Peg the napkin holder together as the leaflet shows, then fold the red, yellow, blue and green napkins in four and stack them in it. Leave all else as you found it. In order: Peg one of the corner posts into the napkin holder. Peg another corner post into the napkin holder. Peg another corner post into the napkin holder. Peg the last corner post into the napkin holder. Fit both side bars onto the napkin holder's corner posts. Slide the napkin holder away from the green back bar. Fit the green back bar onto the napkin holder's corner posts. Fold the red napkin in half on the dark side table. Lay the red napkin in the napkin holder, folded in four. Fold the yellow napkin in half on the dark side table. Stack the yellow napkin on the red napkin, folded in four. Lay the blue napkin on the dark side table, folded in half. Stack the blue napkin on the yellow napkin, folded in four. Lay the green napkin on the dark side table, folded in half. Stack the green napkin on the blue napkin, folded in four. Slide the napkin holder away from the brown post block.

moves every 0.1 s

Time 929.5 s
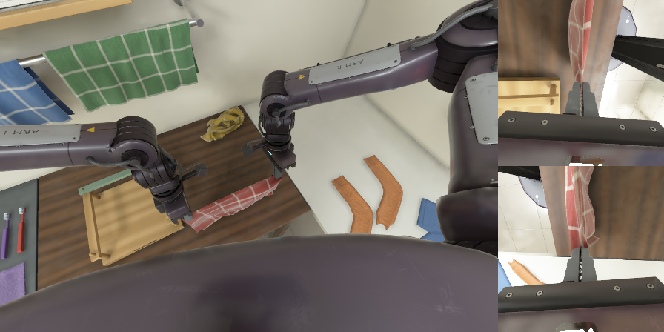C561 R523647321509598481455521587001e576541313 L457647287509598482545479413002e388549276 E492560

R496510510 L494510509
R496510510500500499500 L494510509499500500500
R496510510499500499500 L494510509
R496510510 L494510509499501499500
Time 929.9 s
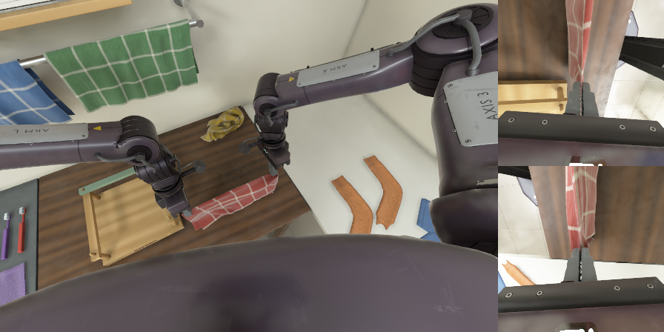C561 R520652326510598480455522587001e571544314 L455652292510598481545478414002e389550276 E492560

R496510510500500499500 L494511509
R497510510500500499500 L494511509499500500500
R497510510 L494510509
R496511510500500499500 L495510509
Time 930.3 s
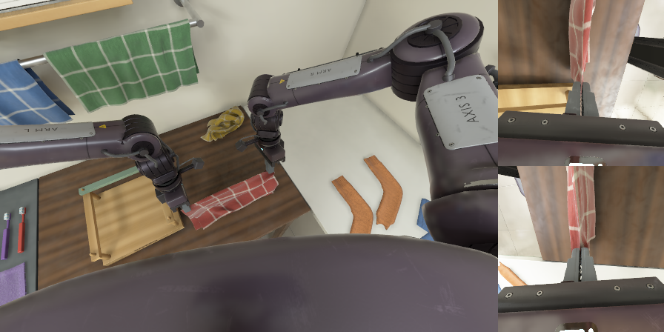C561 R518656330510597479455523586001e566547315 L452656296511597479545476414002e390552277 E492560

R496510510 L495510508499500500500
R496510510 L494511509
R496511510 L494511509
R497511510 L494511509
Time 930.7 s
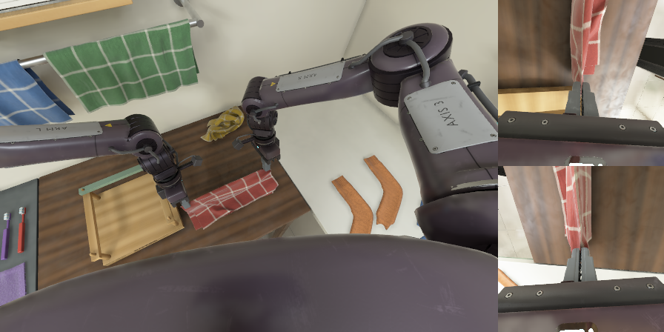C561 R516661334511597479455524586001e560551316 L450661300512597478545475414002e391554278 E492560

R497511510 L494511509
R496510510 L494511508
R496510510 L494510508
R497511510 L494511509
